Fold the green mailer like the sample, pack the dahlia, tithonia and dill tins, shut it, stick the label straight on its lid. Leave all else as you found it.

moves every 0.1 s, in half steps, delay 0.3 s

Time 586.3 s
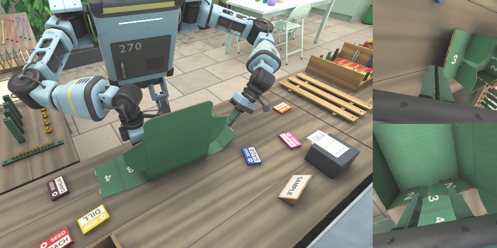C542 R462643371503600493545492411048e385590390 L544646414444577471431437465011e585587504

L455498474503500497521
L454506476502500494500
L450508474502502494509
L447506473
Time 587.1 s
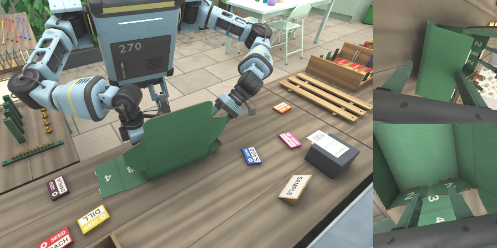C542 R462643371504600493545492411048e385590390 L525642404436570467438428469077e582589494

L444500469508500486487e474484439
L464502478509498474500e477472442
L490504489509494460492e482458451
L503506493500490454500e483456458
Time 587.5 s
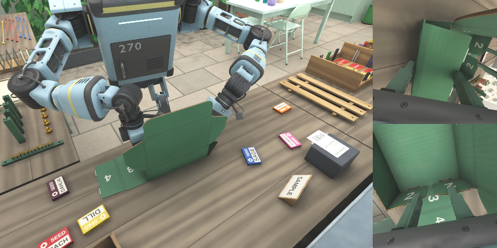C542 R462643371503600493545492411048e385590390 L513642398441574469434433466070e578588483

L505512489493486451494
L507518488488486447500
R497526501504500502497 L508520486485490443494
R496528500506500502500 L510530487483492445500
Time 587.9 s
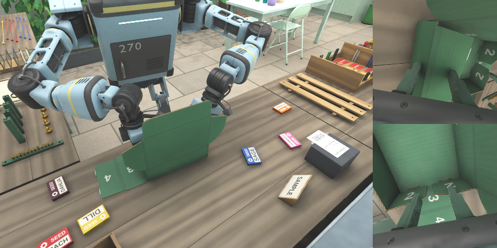C542 R463643371503600493545492411048e385590390 L509643396464589471420455460051e573580472

R497528501 L511538485480494450494
L517542490480496461500e467518470
L521542496481498472490
L523526503489500484485
